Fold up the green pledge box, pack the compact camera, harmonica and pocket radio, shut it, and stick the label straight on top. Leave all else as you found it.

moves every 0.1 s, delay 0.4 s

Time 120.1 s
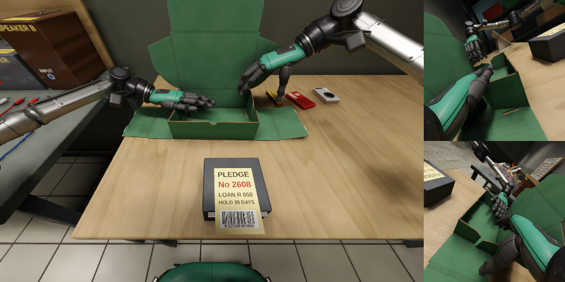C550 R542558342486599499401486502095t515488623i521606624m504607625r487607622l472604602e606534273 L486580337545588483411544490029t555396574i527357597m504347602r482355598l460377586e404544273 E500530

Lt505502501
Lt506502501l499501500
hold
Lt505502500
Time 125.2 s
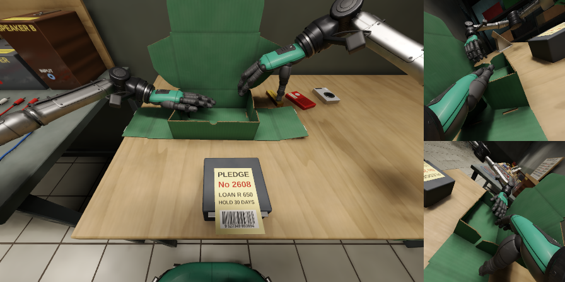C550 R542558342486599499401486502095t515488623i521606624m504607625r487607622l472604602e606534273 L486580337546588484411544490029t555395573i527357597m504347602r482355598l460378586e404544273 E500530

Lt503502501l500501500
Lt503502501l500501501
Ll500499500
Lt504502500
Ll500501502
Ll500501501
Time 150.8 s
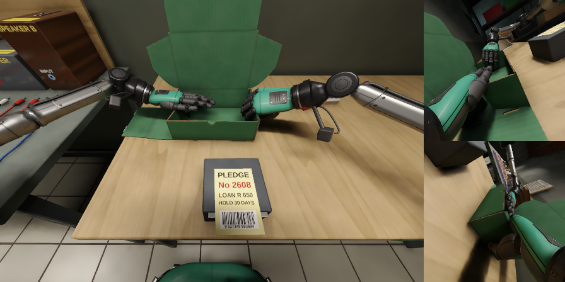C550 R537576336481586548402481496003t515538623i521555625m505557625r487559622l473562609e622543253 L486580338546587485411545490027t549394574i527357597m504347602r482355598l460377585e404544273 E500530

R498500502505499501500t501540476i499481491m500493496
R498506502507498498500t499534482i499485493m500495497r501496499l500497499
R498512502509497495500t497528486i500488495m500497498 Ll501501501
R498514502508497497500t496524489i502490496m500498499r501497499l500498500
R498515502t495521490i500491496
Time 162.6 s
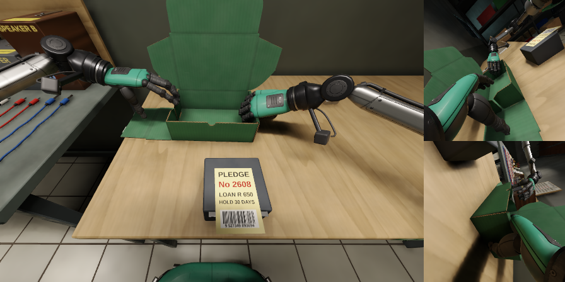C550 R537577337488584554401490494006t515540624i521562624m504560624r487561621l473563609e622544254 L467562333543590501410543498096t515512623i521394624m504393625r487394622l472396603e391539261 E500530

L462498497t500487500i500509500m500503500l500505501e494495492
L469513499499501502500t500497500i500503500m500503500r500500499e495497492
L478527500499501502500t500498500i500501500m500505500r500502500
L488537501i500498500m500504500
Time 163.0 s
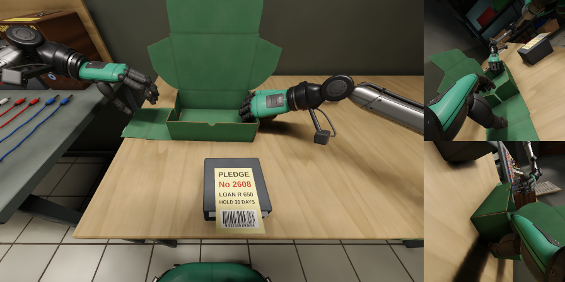C550 R537577337488584554401490494006t515540624i521562624m504560624r487561621l473563609e622544254 L454558331542591501409542499074t515499624i521411625m504408625r488406622l472407608e388537257 E500530

L495540502499501500500
L498537502500501497500
L499531502500500495500
L499525503500500495500
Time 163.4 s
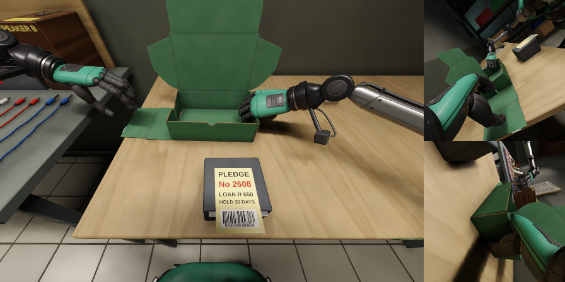C550 R537577337488584553401490494006t515540624i521562624m504560624r487561621l473563609e622544254 L440561330540592500408540501063t515491624i521415625m504412625r488412621l472412609e386537253 E500530

L500519503499500496500
L500512503
hold
L500502503500500500500
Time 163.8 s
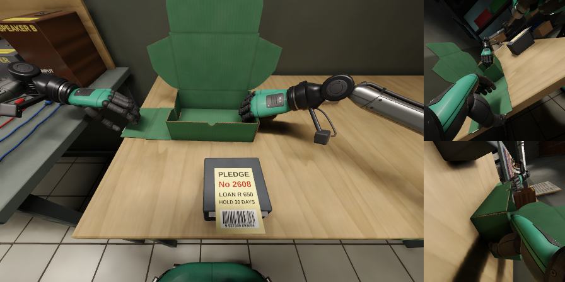C550 R537577337488584553401490494006t515540624i521562624m504560624r487561621l473563609e622544254 L439576329544590499410544501063t515492624i521414625m504414625r488414622l472412609e386541252 E500530

hold
hold
L501504503
L502505505
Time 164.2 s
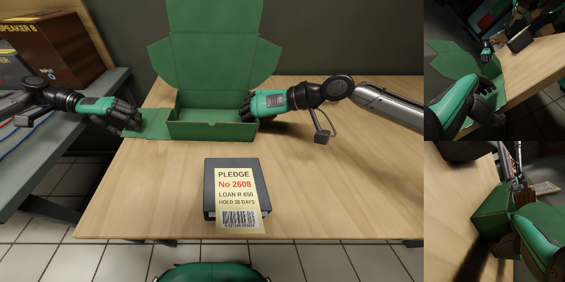C550 R537577337488584554401490494006t515540624i521562624m504560624r487561621l473563609e622544254 L439580329547588499412547501063t515492624i521414625m504414625r488414622l472412609e387544253 E500530

L503506506
L504506505
L504505504
L505504504
L505503503
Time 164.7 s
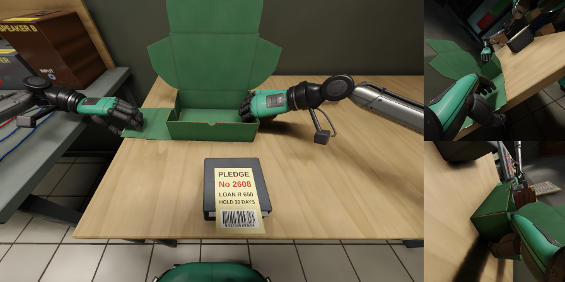C550 R537577337488584554401490494006t515540624i521562624m504560624r487561621l473563609e622544254 L439581330547588499412547501063t515492624i521414625m504414625r488414622l472412609e387544253 E500530

L505502503
L505502503
L505502503e500496501
L505502502
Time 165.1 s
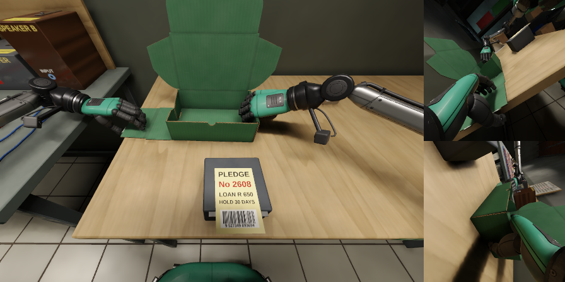C550 R537577337488584553401490494006t515540624i521562624m504560624r487561621l473563609e622544254 L441582331547588499412547501063t515492624i521414625m504414625r488414622l472412609e388545254 E500530

L505502502
L505503502t500497500
L499502503t500495500
Lt500493500
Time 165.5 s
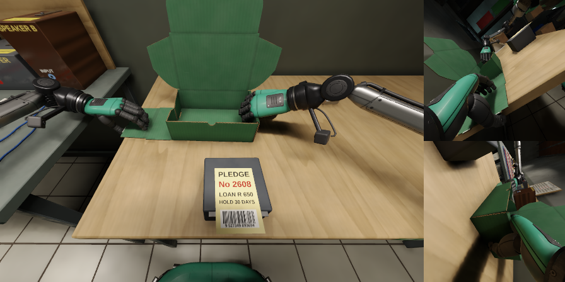C550 R537577337488584553401490494006t515540624i521562624m504560624r487561621l473563609e622544254 L443582331547588499412547501064t515494624i521414625m504414625r488414622l472412609e388544255 E500530

Lt500493500
Lt500494500
hold
Lt500494500
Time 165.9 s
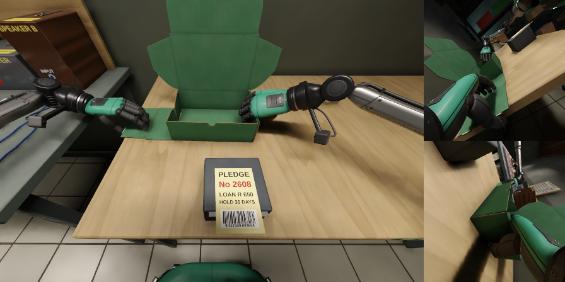C550 R537577337488584553401490494006t515540624i521562624m504560624r487561621l473563609e622544254 L443582331547588499412547501065t515495624i521414625m504414625r488414622l472412609e388544255 E500530

L499500502499500498500t500493500
L497496502500501494500
L495492502500501491500
L496490503499501489500t500494501
L498489503499500489500e503510501
L500490503499500490500e503511500
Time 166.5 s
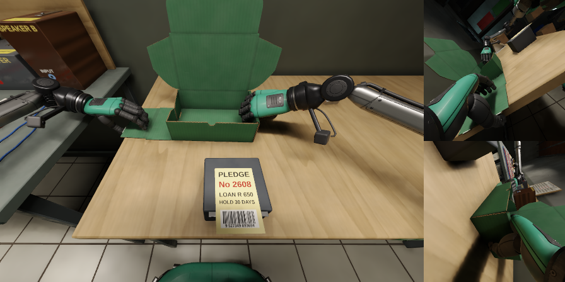C550 R537577337488584553401490494006t515540624i521562624m504560624r487561621l473563609e622544254 L443581331549587499413549501063t515493624i521414625m504414625r488414622l472412609e388544255 E500530

L503492502499500491500t500495500e502509500
L507495502500500493500e501507500
L514500502500500497500e502508500
L525502502499501503500e503509501
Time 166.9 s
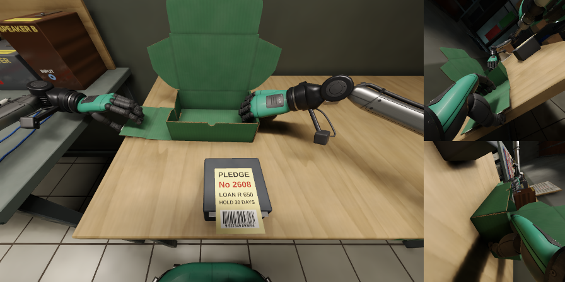C550 R537577337488584553401490494006t515540624i521562624m504560624r487561621l473563609e622544254 L442576331561579498421561502063t515492625i521414625m504414625r488414622l472412609e389547255 E500530

L534504508499501508500t500489500e508510509
L539506520500501511500t501482500
L539504523500501510500t499475500
L535499516500502507500t493467500
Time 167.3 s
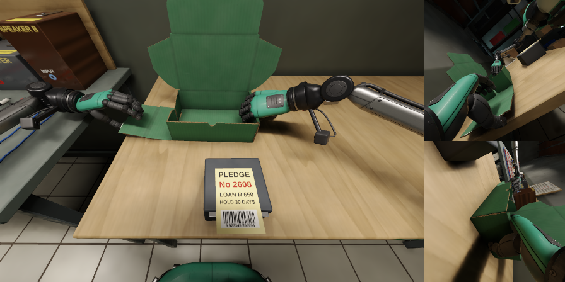C550 R537577337488584554401490494006t515540624i521562624m504560624r487560621l473563609e622544254 L444573331566575499425566502070t514500624i521414625m504414625r488414622l472412609e389549254 E500530

L532490508501502503500t485459501
L533480505502502501500t482452500
L523483503501501503500t491473494
R501520502t502515494 L519481502500501503500t495484496
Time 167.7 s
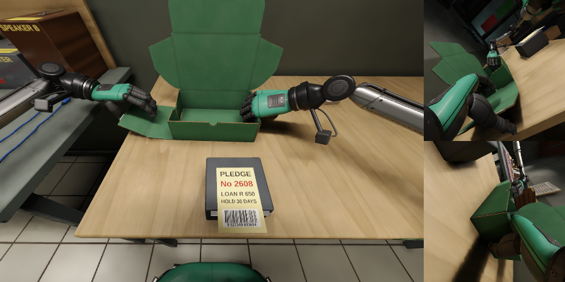C550 R538577337488584553401490494006t515539624i521562624m504560624r488560621l473563609e623544253 L452573336549587498413549500088t531517621i521414625m504414625r488414622l472412609e393549260 E500530

L520482509500500504500t498494498
L523483520500500505500t499501501
L526487523500500506500t500504502
L528491515500500507500t500507502
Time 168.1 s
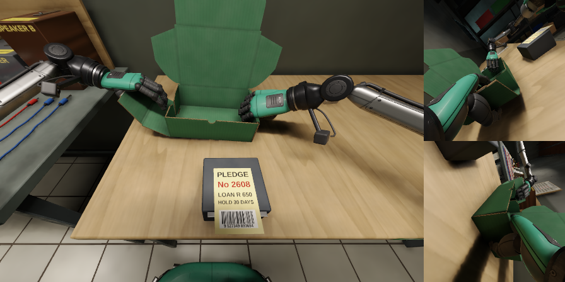C550 R537577337488584553401490494005t515542624i521563624m504561625r487561621l473563609e622544254 L462565336544590499410544503045t512474621i521414625m504414625r488414622l472412609e395546263 E500530

R499521501r500499500 L527494506500500507500t501507502e513488513
L526496503500500507500t501505501
L524498503500500507500t501503501
L521498502499500506500t500502500
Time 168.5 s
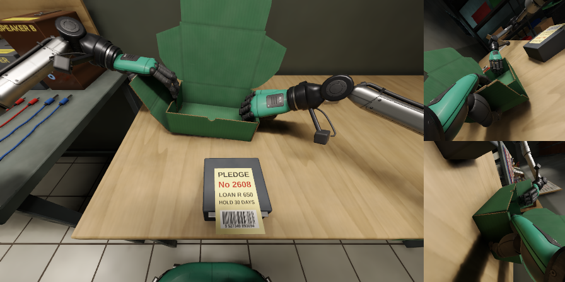C550 R537577337489584553401490494005t514540624i521562624m504560624r488560621l473563609e622544253 L471558342536593499407536503050t512479623i521414625m504414625r488414622l472412609e402543271 E500530

L509492501499500504500t500501500
L492480500500500502500
L477472499500500502500
L468471499
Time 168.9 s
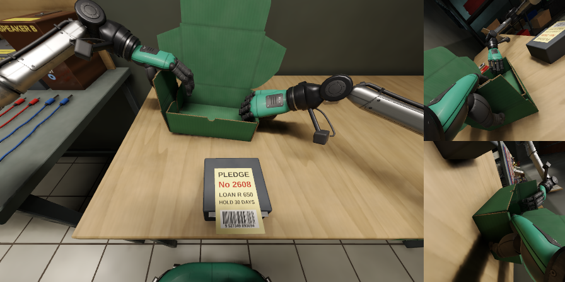C550 R537577337489584553401491495005t514540624i521562624m504560624r488559621l473563609e622544254 L481556342526596499404526503061t515490624i521414625m504414625r488414622l472412609e407538276 E500530

L463478499500500502500e488486491
L459486500500500502500
L456492501499500502500t501500500
L456496502499500502500
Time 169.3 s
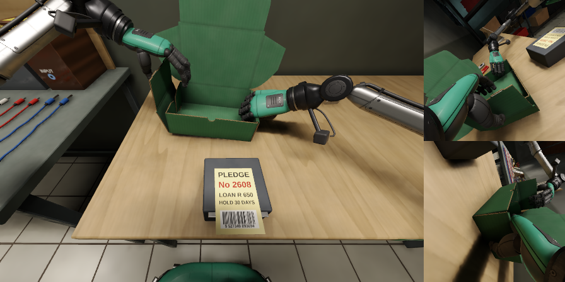C550 R537577337489584553401490494005t514541624i521563624m504561624r487560621l473563609e622544254 L476547341522597499403522503062t514492624i521414625m504414625r488414622l472412609e407534277 E500530

L459497502499500502500t500501500e491491492
L463498502499500502500t500501500
L474499502500500502500
L488501503
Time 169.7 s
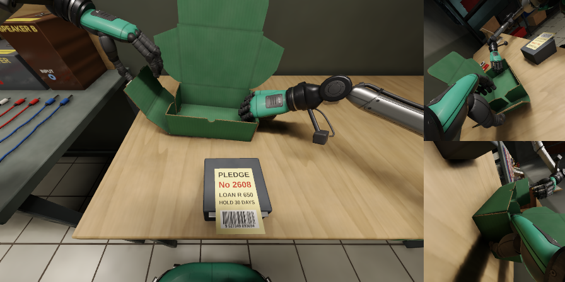C550 R537578337489584553401490494005t514541624i521563624m504561624r487560621l473563609e622544254 L459541340520598499402520503061t515491624i521414625m504414625r488414622l472412609e402530273 E500530

hold
hold
hold
hold
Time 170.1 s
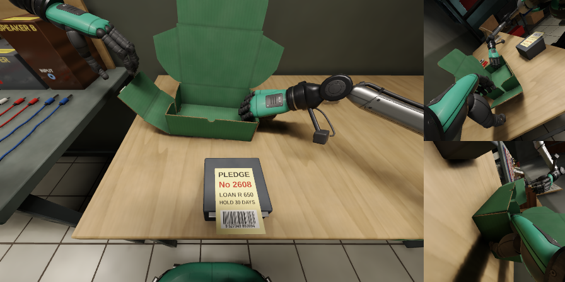C550 R537577337489584553401490494005t514541624i521563624m504561624r487560621l473563609e622544254 L445539340518598500402518503062t515492624i521414625m504414625r488414622l472412609e399528270 E500530

L501501502
hold
hold
L500501502
hold
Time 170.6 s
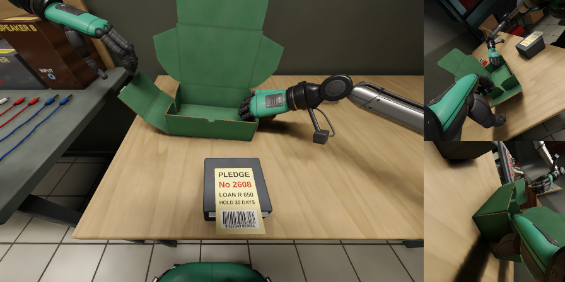C550 R537577337489584553401490494005t514541624i521563624m504561624r487560621l473563609e622544254 L445539340517598500402517503062t515492624i521414625m504414625r488414622l472412609e399527270 E500530

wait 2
R501521501502499497500
R500521501502499496500
R500521501502499496500
R500521501502499496500
R500521501502499496500
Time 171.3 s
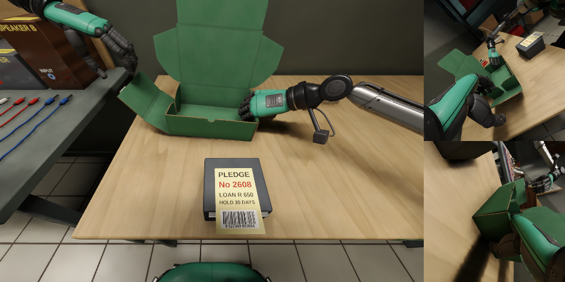C550 R537577337489584553401491494005t514541623i521563624m504561624r487560621l473563609e622544254 L445539340517598500402517503062t515492624i521414625m504414625r488414622l472412609e399527270 E500530

R501522501502499496500
R501521501
hold
hold
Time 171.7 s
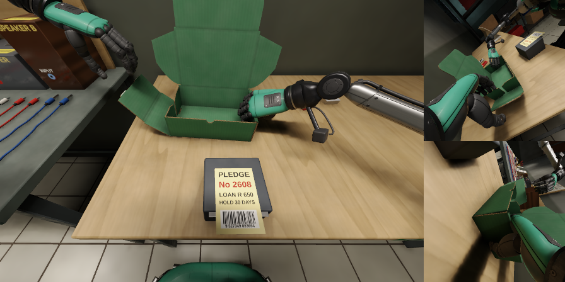C550 R537577337492584553400494494005t514541624i521563624m504561624r487560621l473563609e621543255 L445539340517598500402517503062t515492624i521414625m504414625r488414622l472412609e399527270 E500530

L486503506499500501500
L471504510499501503500
L463507512500502504500
L463512512500502505500
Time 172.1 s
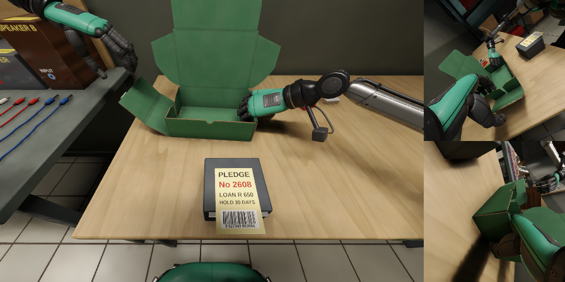C550 R537577337493585553400496494005t514541623i521563624m504561624r487560621l473563609e621543255 L445539340517598500402517503062t515492624i521414625m504414625r488414622l472412609e399527270 E500530

L471524510500502505500
L483535507500502505500
L493539504500501504500e494512496
L500537503e492511493
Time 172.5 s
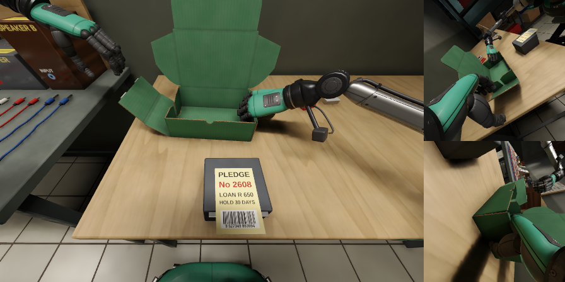C550 R537577337493585553400496494005t514541623i521563624m504561624r487560621l473563609e621543255 L433541343514599499401514504062t515492624i521414625m504414625r488414622l472412609e401526272 E500530

L507532502500500500500
L514528501499500497500
L519520501499500492500
L522514501499500487500
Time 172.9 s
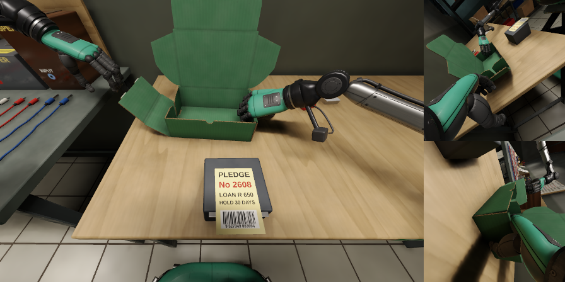C550 R537578337493585553400496494005t514541623i521563624m504561624r487560621l473563609e621543255 L426554345508600499401508506062t515492624i521414625m504414625r488414622l472412609e402529272 E500530

L522508501499500484500
L522505501499499482500
L522503501499499481500
L523502501499500481500
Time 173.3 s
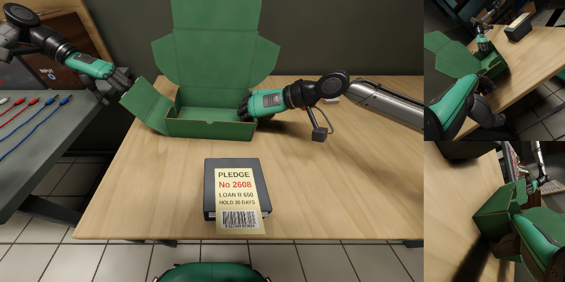C550 R537577337493585553400496494005t514541623i521563624m504561624r487560621l473563609e621543255 L433564344516599498401516506062t515492624i521414625m504414625r488414622l472412609e400534270 E500530

L525501501499500481500
L526500501499500483500
L527501501499500484500e503512499
L529502501499500486500e505515499
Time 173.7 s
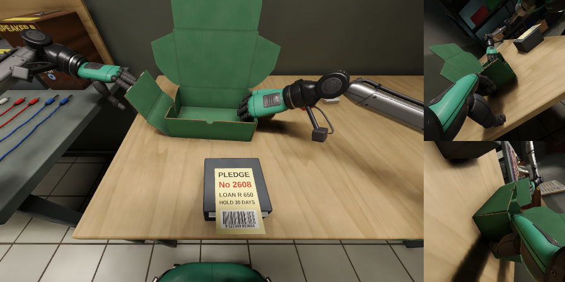C550 R537577337493585553400496494005t514541623i521563624m504561624r487560621l473563609e621543255 L443565344541591498409541505062t515492624i521414625m504414625r488414622l472412609e399541269 E500530

L531503500498500489500m500500501e506519500
L532503500499500492500e508520501
L532501501499500495500e508516501
L531499501
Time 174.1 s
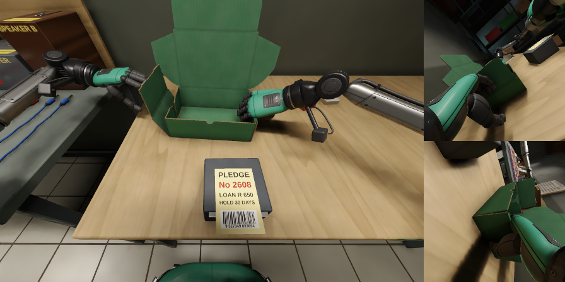C550 R537578338493585553400496494005t514541623i521563624m504561624r487560621l473563609e621543256 L455564343562579496422562505062t515492624i521414625m504415625r488414622l472412609e400548269 E500530

L529500500m500498500
L527501500i500498500
L518503501m500495501
hold
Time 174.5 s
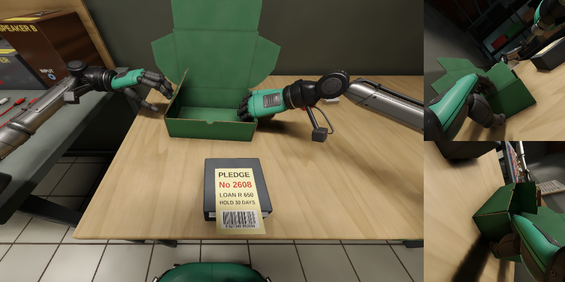C550 R537577337493584553400496494005t514541623i521563624m504561624r487560621l473563609e621543255 L468563342570572496429570504059t515492624i521417625m504418625r488414622l472412609e404554269 E500530

Lm500498500
hold
L501503503500500502500t500497500i500503500m500502500r500502500l500504500
L502505503500500506500t500491500i500509500m500509500r500508500l500510500
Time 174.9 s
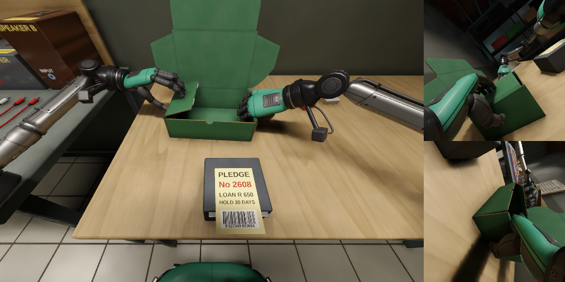C550 R537577337494585553400496494005t514541623i521563624m504561624r487560621l473563609e621543256 L476562342570571495429570504063t515492624i521414625m504414625r488414622l472412609e405556270 E500530

L504507502500500512500t500487500i500513500m500512500r500512500l500513500
L503509502501500516500t500488500i500512500m500512500r500512500l500506500
L502511502501500517500t500498500i500501500m500499500r500501500l500499500
L502512502500500517500t500498500i500499500m500496500
L502513503500500517500t501494499i500505499m500501499r500502499l500499500
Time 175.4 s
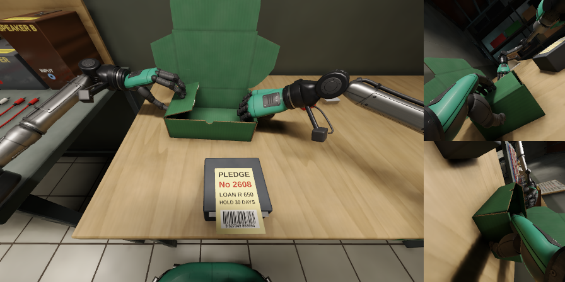C550 R537577337494585553400496494005t514541623i521563624m504561625r487560621l473563609e621543256 L477563342568574496426568505059t515489624i521416625m504414625r488417622l472417609e405555270 E500530

L502513503501500517500r500502499l500505500
L502514502501500516500t500495499r500501500l500505500e502487505
L501512502500500513500t500497500i500504500m500503500r500500501l500504500
L500507502500500507500l500502500
